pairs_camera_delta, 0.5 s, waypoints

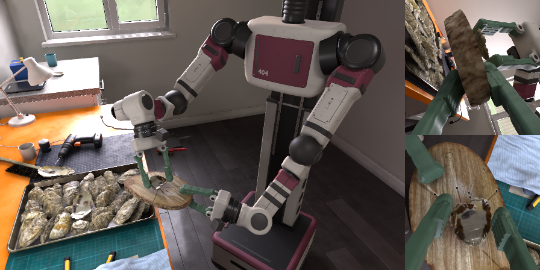R -121 121 774, 24 97 2, -89 23 -38, 46. L -49 164 784, -94 -30 18, 15 -82 -55, 19. Camera 1337, -1 -86 -52

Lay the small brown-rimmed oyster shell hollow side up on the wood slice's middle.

R: position x=+1 y=+9 z=+6 rotation rx=-0.5 ry=-0.1 rz=+0.4 grip=+17 | L: position x=+1 y=-2 z=+0 rotation rx=+0.1 ry=-0.4 rz=+0.6 grip=-18
